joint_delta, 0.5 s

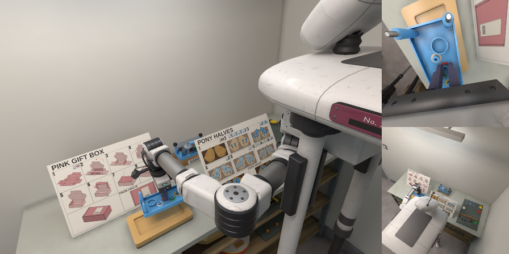R joints -114 94 90 107 86 89 -81, 479 420 114, 0 -1 -100, 100 -3 0, 14. Torso joints 660. Base. Camera -141 544 730, 81 -35 -46, -44 -89 -9

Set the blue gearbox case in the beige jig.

R506477533481531473464486 B500500500
